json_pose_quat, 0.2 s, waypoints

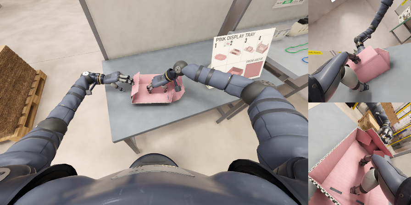R 551 -34 17, 15 2 -99, 0 100 2, 80, tips 15 -2 124, 22 93 125, 6 93 125, -10 41 64, -21 39 58. L 556 149 63, 1 -71 -70, 0 70 -71, 79, tips 15 0 125, 23 -94 125, 6 -93 125, -9 -40 66, -21 -39 60. Base. Camera 114 -2 554, 55 -1 -84, -2 -100 0
{"right": {"position": [0.551, -0.034, 0.017], "rotation": [0.076, -0.001, 0.997, 0.008], "gripper": 0.080, "thumb": [0.015, -0.002, 0.124], "index": [0.022, 0.093, 0.125], "middle": [0.006, 0.093, 0.125], "ring": [-0.010, 0.041, 0.064], "little": [-0.021, 0.039, 0.058]}, "left": {"position": [0.556, 0.149, 0.063], "rotation": [0.005, -0.003, 0.923, -0.385], "gripper": 0.079, "thumb": [0.015, 0.000, 0.125], "index": [0.023, -0.094, 0.125], "middle": [0.006, -0.093, 0.125], "ring": [-0.009, -0.040, 0.066], "little": [-0.021, -0.039, 0.060]}, "base": [0.000, 0.000, 0.000]}

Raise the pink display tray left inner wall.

{"right": {"position": [0.550, -0.037, -0.007], "rotation": [0.071, -0.005, 0.997, -0.015], "gripper": 0.077, "thumb": [0.015, 0.001, 0.124], "index": [0.024, 0.093, 0.126]}, "left": {"position": [0.558, 0.120, 0.064], "rotation": [0.002, -0.004, 0.923, -0.384], "index": [0.024, -0.093, 0.125], "middle": [0.006, -0.092, 0.126], "ring": [-0.009, -0.040, 0.067]}}
